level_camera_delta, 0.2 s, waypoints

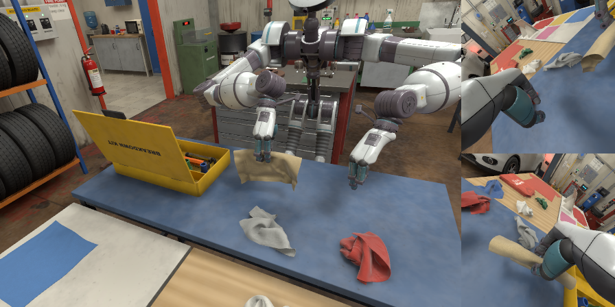R 93 509 828, 1 100 0, -42 1 -91, 12, tips 21 37 154, 31 69 155, 6 70 156. L 361 533 682, 0 100 0, 70 0 72, 9, tips 21 -38 153, 23 -79 155, 9 -55 93. Base. Camera 668, -4 51 86, 100 7 0

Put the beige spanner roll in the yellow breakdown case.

R435481515500497500488t503529491i498482493m500489495 L500500500500500500501t500499500i500500500m500500500 B500500500
